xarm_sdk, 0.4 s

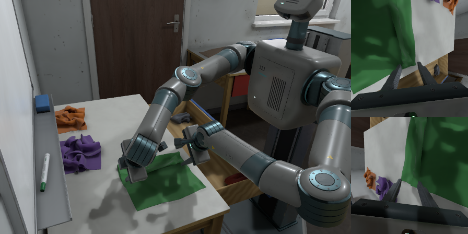R 713 -15 826, -1 -64 -77, 1 77 -64, 56. L 492 -16 826, 0 -64 -76, 0 -76 64, 56. Base. Camera 911 714 1469, -40 -77 -49, -90 44 5
right.set_servo_cartesian([712.8, -15.4, 826.2, -139.9, 0.1, 179.4])
right.set_gripper_position(374)
left.set_servo_cartesian([492.4, -15.8, 826.2, 139.9, 0.3, 0.0])
left.set_gripper_position(374)
base.move(0.0, 0.0, 0.0)

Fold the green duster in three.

right.set_servo_cartesian([713.8, -17.5, 829.5, -149.1, 0.2, 179.6])
right.set_gripper_position(335)
left.set_servo_cartesian([492.2, -19.6, 829.9, 149.0, 0.2, 0.0])
left.set_gripper_position(330)
base.move(-0.1, 0.1, 0.0)
